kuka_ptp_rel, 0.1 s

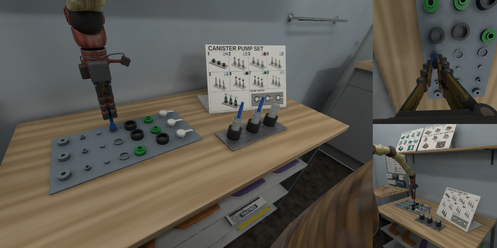R joints -23 57 26 55 0 41 -78, 703 279 85, 0 0 -100, -98 -19 0, 10. Torso joints 409. Base. Camera 156 201 397, 76 -29 -57, -32 -95 6

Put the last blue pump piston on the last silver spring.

PTP_REL {A1 0.89, A2 -2.05, A3 0.67, A4 1.79, A5 0.02, A6 -0.41, A7 -0.90}
GRIP(8.5)
